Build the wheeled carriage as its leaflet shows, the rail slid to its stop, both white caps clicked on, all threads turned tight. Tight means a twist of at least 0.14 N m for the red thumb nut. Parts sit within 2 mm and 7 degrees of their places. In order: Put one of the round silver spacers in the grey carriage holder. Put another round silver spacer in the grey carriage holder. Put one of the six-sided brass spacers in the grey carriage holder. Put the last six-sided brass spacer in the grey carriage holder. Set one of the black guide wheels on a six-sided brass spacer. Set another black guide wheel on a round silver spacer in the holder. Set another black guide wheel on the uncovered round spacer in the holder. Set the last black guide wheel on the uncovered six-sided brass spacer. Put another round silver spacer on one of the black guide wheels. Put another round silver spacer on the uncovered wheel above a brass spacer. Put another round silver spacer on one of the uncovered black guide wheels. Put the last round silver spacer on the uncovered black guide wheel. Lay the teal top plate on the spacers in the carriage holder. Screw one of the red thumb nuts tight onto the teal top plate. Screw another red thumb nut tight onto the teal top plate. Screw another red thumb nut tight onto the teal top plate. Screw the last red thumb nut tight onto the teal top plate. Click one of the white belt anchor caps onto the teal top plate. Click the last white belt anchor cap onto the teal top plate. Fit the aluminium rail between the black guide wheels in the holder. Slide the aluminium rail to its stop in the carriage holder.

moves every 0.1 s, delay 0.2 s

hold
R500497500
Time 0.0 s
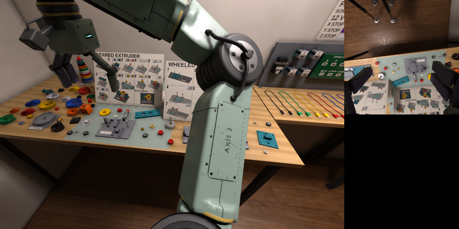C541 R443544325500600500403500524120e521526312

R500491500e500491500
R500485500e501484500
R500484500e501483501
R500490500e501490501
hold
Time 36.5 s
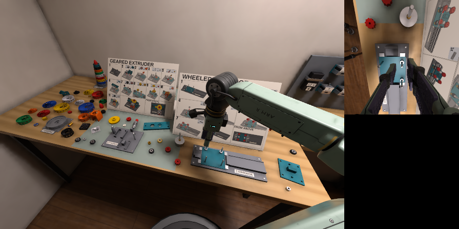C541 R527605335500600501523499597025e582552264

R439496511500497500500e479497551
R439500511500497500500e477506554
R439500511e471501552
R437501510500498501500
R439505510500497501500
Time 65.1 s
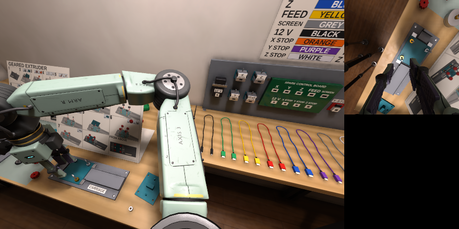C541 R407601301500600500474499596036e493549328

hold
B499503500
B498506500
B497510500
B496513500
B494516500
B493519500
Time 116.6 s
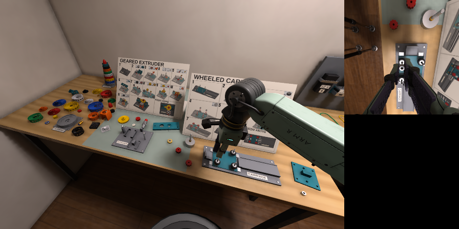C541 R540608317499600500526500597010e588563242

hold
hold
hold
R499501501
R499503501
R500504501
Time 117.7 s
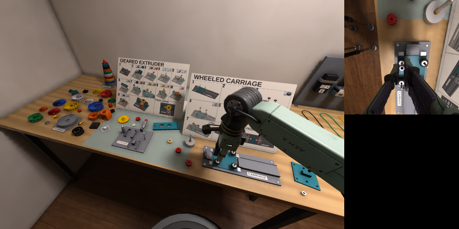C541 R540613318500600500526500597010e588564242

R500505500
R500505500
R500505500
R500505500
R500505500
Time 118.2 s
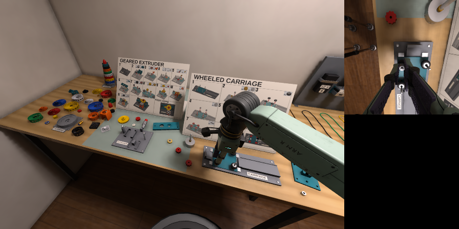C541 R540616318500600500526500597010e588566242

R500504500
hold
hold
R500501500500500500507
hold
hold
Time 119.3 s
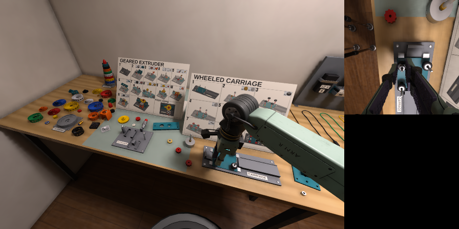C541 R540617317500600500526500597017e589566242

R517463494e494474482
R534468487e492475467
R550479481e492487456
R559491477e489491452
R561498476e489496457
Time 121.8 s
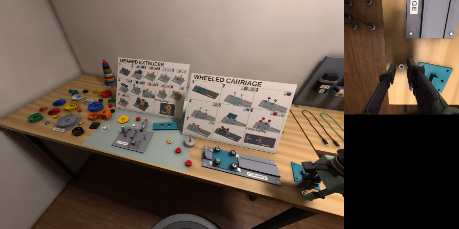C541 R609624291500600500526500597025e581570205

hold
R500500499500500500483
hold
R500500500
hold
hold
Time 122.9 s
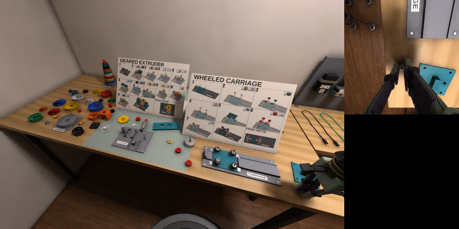C541 R609625291500600500526500597010e581570205

hold
R500492500
R500483500
R498468501
R492458503
R480452508
R468456514
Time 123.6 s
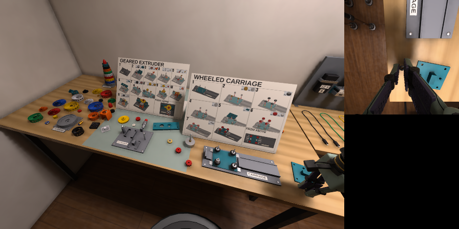C541 R609616291500600500526500597010e580564206

R455470520
R447485523
R441495525
R442500524
R441502525
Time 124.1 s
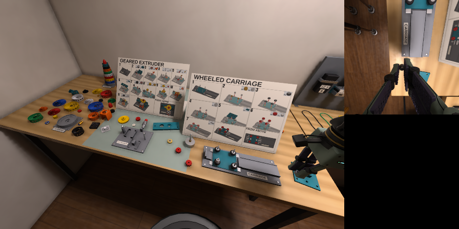C541 R588600300501600500526500597010e580555212

R441505525
R449514521
R460522517e505497524
R476524510
R489520505
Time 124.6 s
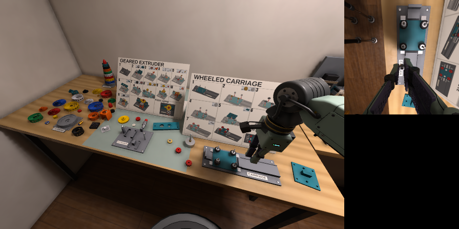C541 R560603311501600500526500597010e583550225

R497512501
hold
hold
hold
hold
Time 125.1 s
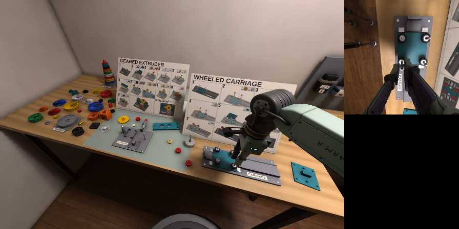C541 R555610313500600500526500597010e584552227

R500501500
R500503500
R500504500
R500505501
R500505501
R500506500
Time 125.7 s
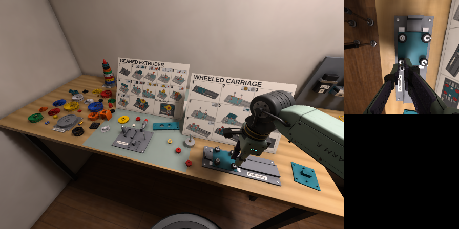C541 R555612313500600500526500597010e584553227

R500506500
R500506500
R500505500
R500505500
R500505500
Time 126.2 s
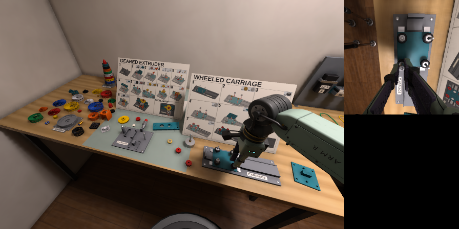C541 R555615313500600500526500597010e584554227

R500505500
R500505500
R500504500
hold
hold
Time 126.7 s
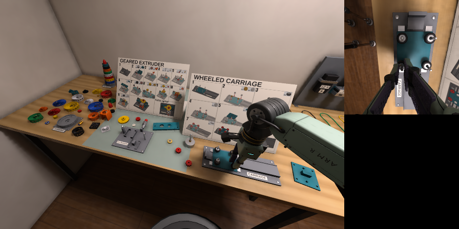C541 R555617313500600500526500597010e585555228

R500501500500500500508
hold
hold
hold
R500498500
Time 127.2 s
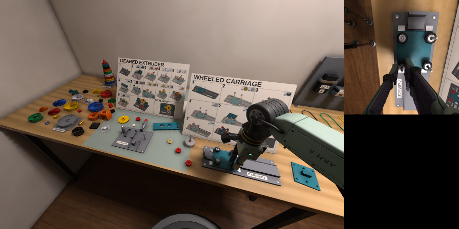C541 R555618313500600500526500597018e585555228

R500492500
R500484500500500500504
R500473500
R500466500
R500468500
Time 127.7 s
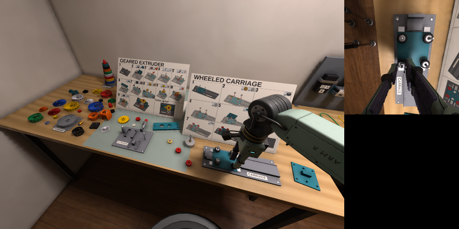C541 R555611313500600501526500597022e584553227

R500478500
R500489500
R500496500
hold
hold
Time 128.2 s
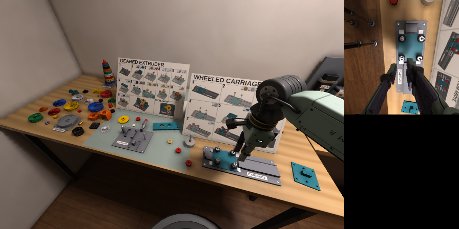C541 R555601313500600500526500597022e582549227

hold
B500502500
B501505500
B502508500
B503511500
B503513500
B504516499
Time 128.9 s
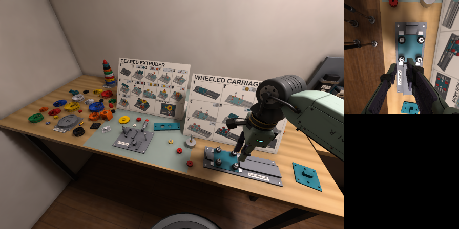C541 R555601313500600500526500597022e582549228

B504518499
B505520500
B506523500
B506525500
B507528499
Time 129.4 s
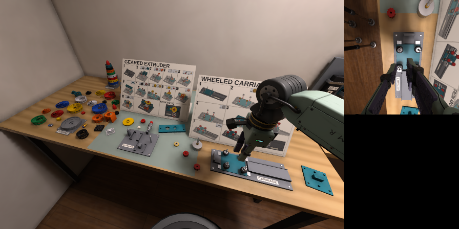C541 R555601313500600500526500597022e581549228

B507530499
B508532499
B508534500
B509536500
B509538499
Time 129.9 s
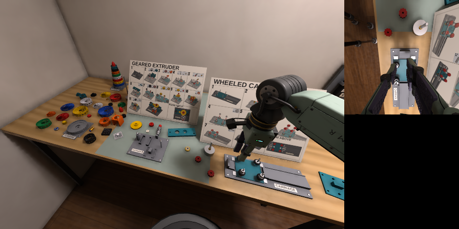C541 R555601313500600500526500597022e581549228

B510539499
B510540499
B510542500
B510543499
B511545499
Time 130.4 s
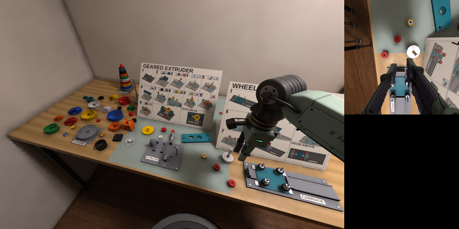C541 R555601313500600500526500597022e580549228

B511546499
B512547499
B512547499
B512548499
B512549499
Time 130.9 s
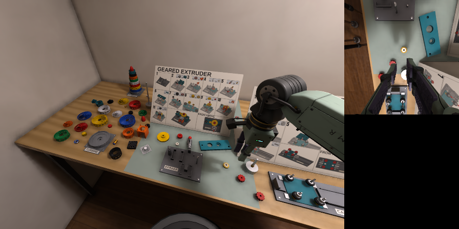C541 R555601313500600500526500597022e580549228

B512549499
B512548499
B512549499
B511548500
B511549500
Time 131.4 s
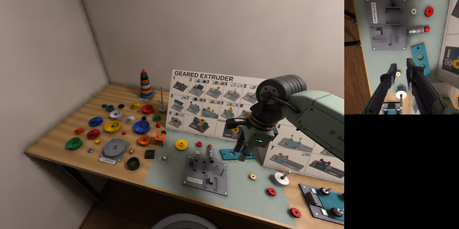C541 R555601313500600500526500597022e580549228

B512548499
B512546499
B512546499
B511545499
B510545499
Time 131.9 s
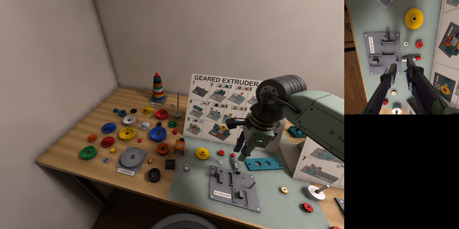C541 R555601313500600500526500597022e580549228

B510544499
B510543499
B510540499
B510538500
B509537500
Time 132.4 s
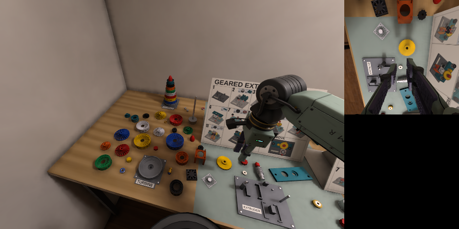C541 R555601313500600500526500597022e581549228

B509535500
B508533499
B508531499
B507530499
B507527500
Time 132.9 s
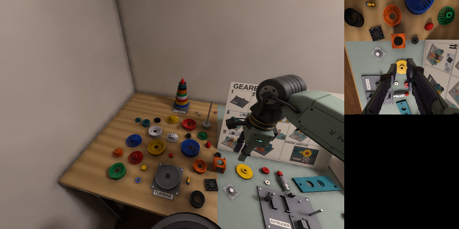C541 R555601313500600500526500597022e581549228

B506525500
B505522500
B505520499
B504518499
B504515500
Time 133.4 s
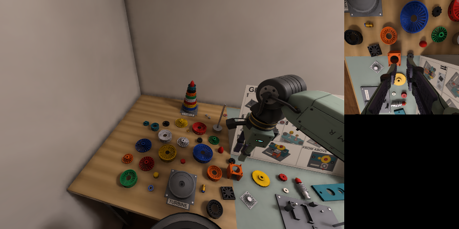C541 R555601313500600500526500597022e582549228

B503513500
B503510500
B502507500
B501504500
hold
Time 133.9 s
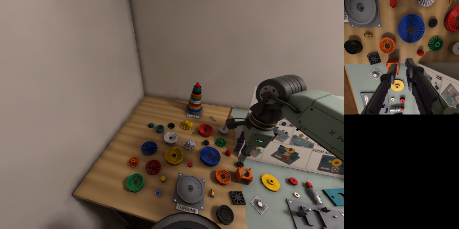C541 R555601313500600500526500597022e582549227

hold
hold
R496500507500498500500
R490500516500496500500
R483500530500490500500
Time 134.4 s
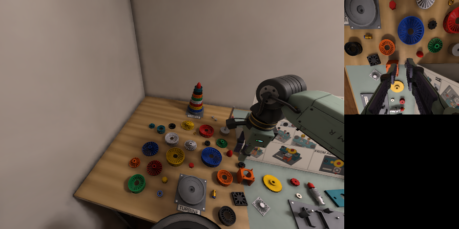C541 R555601313500600500526500597022e583548228

R478500541500484500500
R475500551500477500500
R475500557500472500500
R480500561501467500500
R487500563501465500500
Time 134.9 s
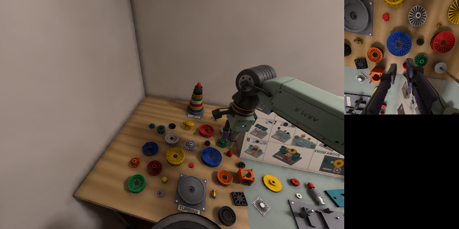C541 R545601332500600500499500600022e583549255

R496500563501464500500
R504500560501465500500
R512500560501464500500
R519501561501464499500
R524507558501467499500
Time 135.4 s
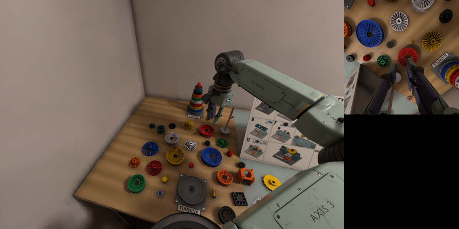C541 R542601364499600499441500581022e575555285

R527515553502470499500
R523530539502475499500
R515541523502481499500
R507538510501489499500
R504526504
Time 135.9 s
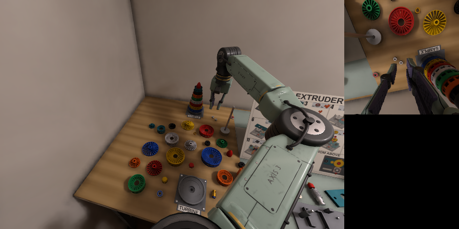C541 R552609390500600499408500540022e566564302

R501512501
hold
hold
R501500499
hold
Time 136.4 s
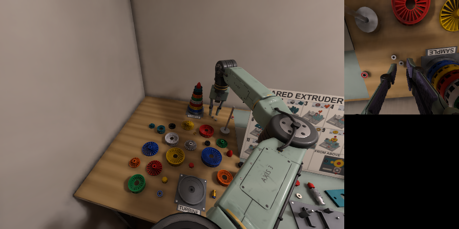C541 R553619391500600500406500534022e566567302

hold
R500502500
R500505500
R500506500
R501506500
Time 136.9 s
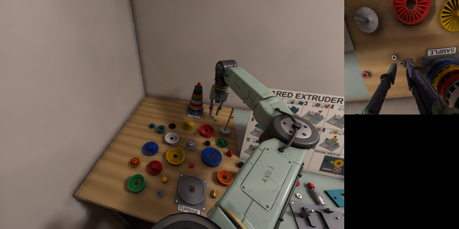C541 R553619391500600500406500534022e566568302

R501506499
R500507499
R500507500
R500506500
R500506500
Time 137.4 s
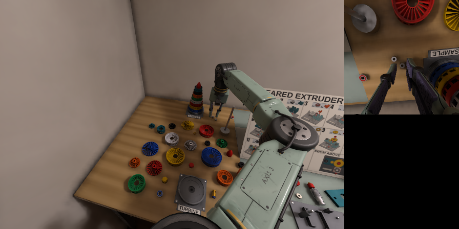C541 R553623391500600500406500534022e567569302

R500506500
R500505500
R500503500
hold
R500500500500500500486
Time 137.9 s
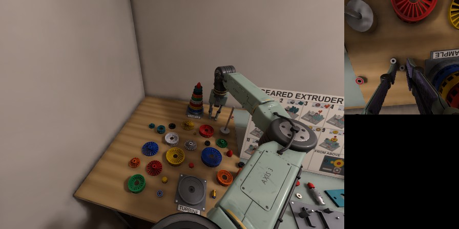C541 R553625391500600500406500534022e567570302

hold
hold
hold
hold
hold
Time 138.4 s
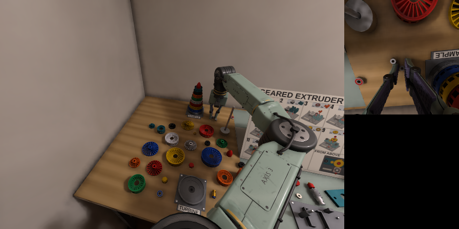C541 R553626391500600500406500534011e567570302

R500500500500500500497
hold
hold
hold
hold
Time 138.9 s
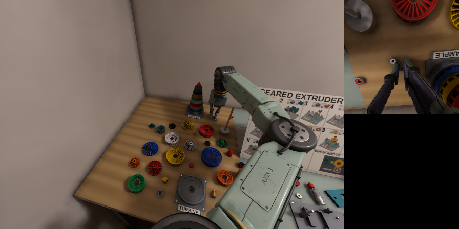C541 R553626391500600500406500534010e567570302

R500492500
R500482500
R500466499500502500500
R500454499500505500500
R501443497500508500500
R501439495500509500500
